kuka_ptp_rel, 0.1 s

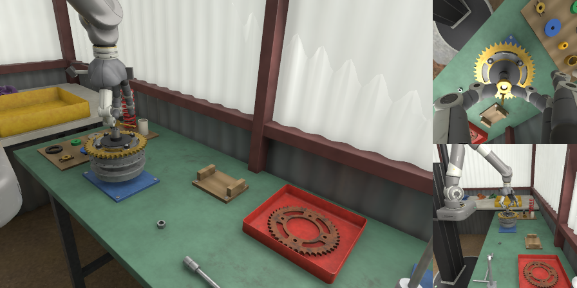R joints -51 11 -28 125 -7 52 -49, 433 170 937, 0 0 -100, 60 80 0, 24, tips 0 -26 158, 30 101 174, 0 21 160, -30 95 176. Torso joints 705. Base. Camera 140 -581 1243, 61 66 -44, 75 -66 5

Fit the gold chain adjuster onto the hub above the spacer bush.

PTP_REL {A1 0.24, A2 0.42, A3 0.15, A4 0.32, A5 0.60, A6 -0.84, A7 -0.13}
GRIP(9.0)
